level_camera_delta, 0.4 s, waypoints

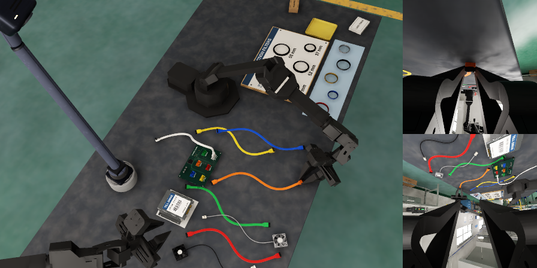R -171 997 339, 64 56 52, -64 1 77, 29. L 247 1214 565, -66 70 -26, 38 2 -92, 13. Camera 1234, -6 85 53, 100 7 0

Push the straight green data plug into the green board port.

R500500500 L541493522498488498490
